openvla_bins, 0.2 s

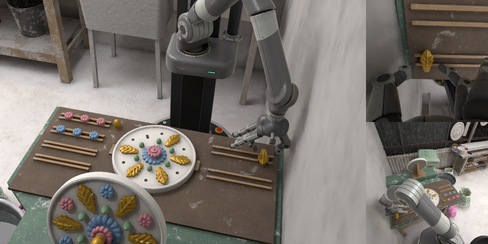R 312 101 1491, -5 70 71, -97 -20 13, 53, tips 0 -39 176, 30 125 157, 0 37 178, -30 122 159. Camera 1959, 4 -71 -70

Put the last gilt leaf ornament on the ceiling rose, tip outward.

128 129 129 127 127 127 89 128 128 128 128 128 128 128 128 128 128 128 128
